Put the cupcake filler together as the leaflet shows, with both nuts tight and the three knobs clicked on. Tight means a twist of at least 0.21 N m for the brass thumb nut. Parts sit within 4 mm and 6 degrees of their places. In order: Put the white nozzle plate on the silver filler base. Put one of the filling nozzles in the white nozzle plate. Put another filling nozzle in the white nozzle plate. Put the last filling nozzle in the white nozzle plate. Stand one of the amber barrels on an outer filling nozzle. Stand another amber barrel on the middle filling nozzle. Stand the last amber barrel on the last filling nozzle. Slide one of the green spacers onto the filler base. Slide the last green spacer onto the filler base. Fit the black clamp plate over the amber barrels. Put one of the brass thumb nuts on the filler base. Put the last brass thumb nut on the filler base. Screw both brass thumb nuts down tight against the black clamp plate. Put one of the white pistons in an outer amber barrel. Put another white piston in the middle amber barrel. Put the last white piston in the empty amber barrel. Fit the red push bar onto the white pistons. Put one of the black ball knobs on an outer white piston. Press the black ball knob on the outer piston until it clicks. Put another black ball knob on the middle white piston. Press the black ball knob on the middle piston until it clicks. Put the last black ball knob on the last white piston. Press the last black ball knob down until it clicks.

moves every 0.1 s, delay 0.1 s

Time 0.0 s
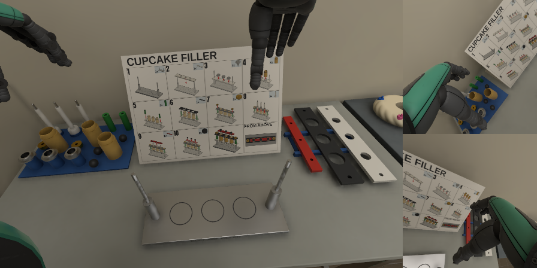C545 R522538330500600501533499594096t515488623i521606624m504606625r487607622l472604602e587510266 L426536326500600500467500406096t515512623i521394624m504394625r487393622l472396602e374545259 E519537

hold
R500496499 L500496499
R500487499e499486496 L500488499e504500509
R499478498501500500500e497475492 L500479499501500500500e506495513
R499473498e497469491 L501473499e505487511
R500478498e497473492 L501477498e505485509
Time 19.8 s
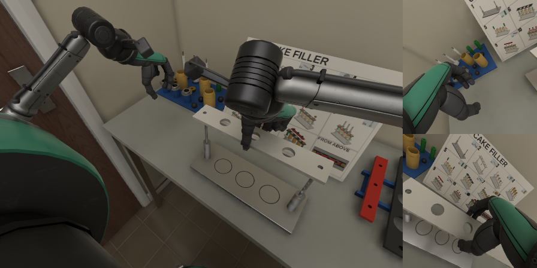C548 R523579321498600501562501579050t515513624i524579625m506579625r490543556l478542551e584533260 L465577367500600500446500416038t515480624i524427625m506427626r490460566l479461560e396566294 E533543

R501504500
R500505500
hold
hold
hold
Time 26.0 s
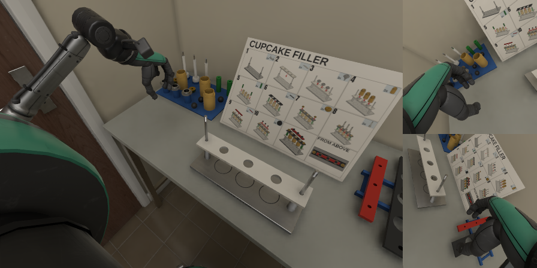C548 R580577275500600500488500599064t515507625i524586626m506586625r490540566l478539559e612533171 L465578367500600500446500416038t515480624i524427625m506427626r490460566l479461560e396566294 E533543

hold
hold
B500501500
B502509497
B505522492
B508537486
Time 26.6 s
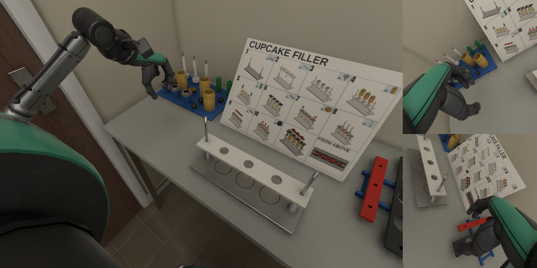C547 R580578275500600500488500599064t515507625i524586626m506586625r490540566l478539559e611534171 L465577367500600501446500416038t515480624i524427625m506427626r490460566l479461560e395566294 E533543

B511548482
B512554480
B512554480
B511549482
B509540485
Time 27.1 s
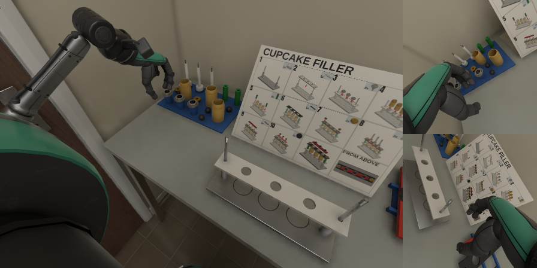C548 R581577275500600500488500599064t515507625i524586626m506586625r490540566l478539559e615533169 L465578367500600500446500416038t515480624i524427625m506427626r490460566l479461560e398566291 E533543

B506527490
hold
hold
hold
hold
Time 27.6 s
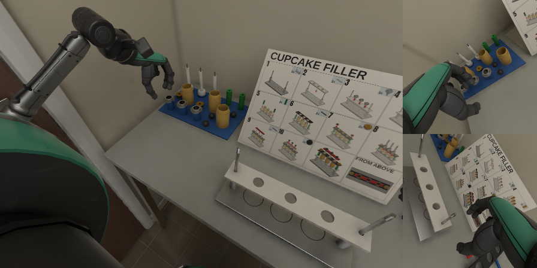C548 R580578275500600500488500599064t515507625i524586626m506586625r490540566l478539559e612533171 L465578367500600500446500416038t515480624i524427625m506427626r490460566l479461560e396566294 E533543

hold
hold
hold
hold
R501500499
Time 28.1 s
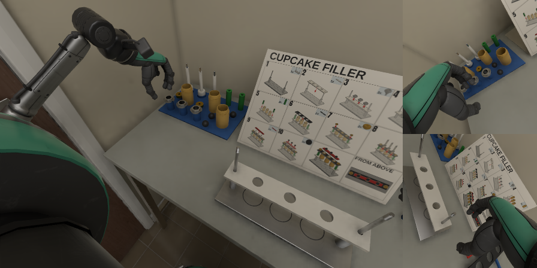C548 R580578275500600500488500599064t515507625i524586626m506586625r490540566l478539559e612533170 L465578367500600500446500416038t515480624i524427625m506427626r490460566l479461560e396566294 E533543

hold
hold
E492500
E469500
E441500
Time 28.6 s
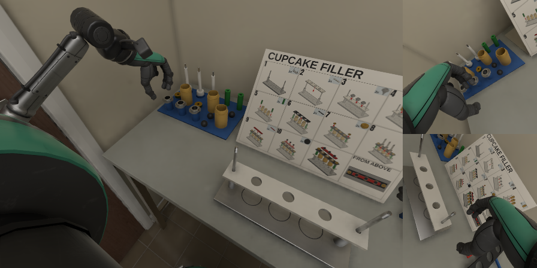C548 R580578276500600500487500599064t515507625i524586626m506586625r490540566l478539559e613533172 L463578367500600500447500415038t515480624i524427625m506427626r490460566l479461560e395566293 E532543

E421500
E422500
E444500
hold
hold
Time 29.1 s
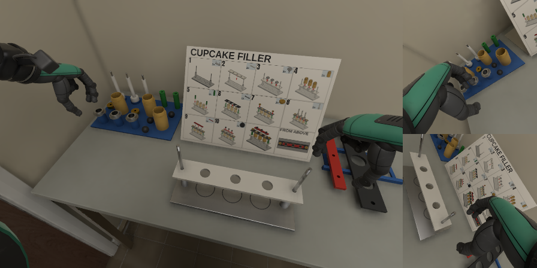C548 R559577301500600500454500589064t515507625i524586626m506586625r490540566l478539559e625533214 L419577347500600500478500402038t515480624i524427625m506427626r490460566l479461560e380566254 E512543

hold
hold
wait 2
R503497502500499500500 L501498502500502500500t500502500i500497500m500497499
R508497505500497500500 L503499507500504500500t500507500i500493500m500493499
R519507512500491500500 L507511516500509500500
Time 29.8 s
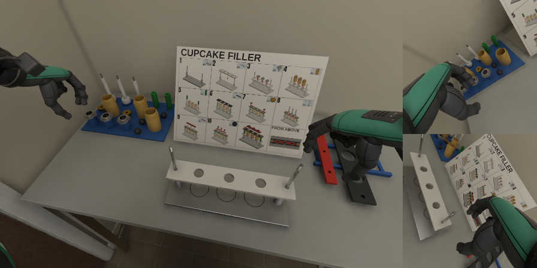C548 R558577303500600500451500587064t515507625i524586626m506586625r490540566l478539559e625533218 L416577345500600500480500402039t515480624i524426625m506426626r490460566l479461560e379565252 E511543

R529520520500486500500 L510525525500515500500m500496500
R537529525500483500500 L513533531500519500500
R540531527500481500500 L513535533501520500500
R541532528500481500500 L512536533501519500500
R540531527501481500500 L513536533501519500500
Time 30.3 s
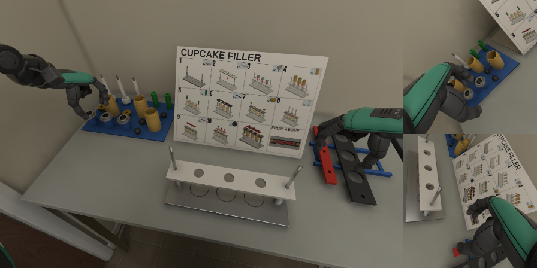C548 R573587313500600499431501573064t515507625i524586626m506586625r490540566l478539559e625535220 L421589358500600499455499411052t515487624i524420625m506420625r490460566l479461560e379560261 E511543

R540531527501481500500 L514535533501519500500
R541531527501480500500 L514532530501518500500
R542532528501480499500 L510525521501513500500
R541531528501481499500 L506516511501507500500
R538528525501483499500e480514546 L502508504501503500500
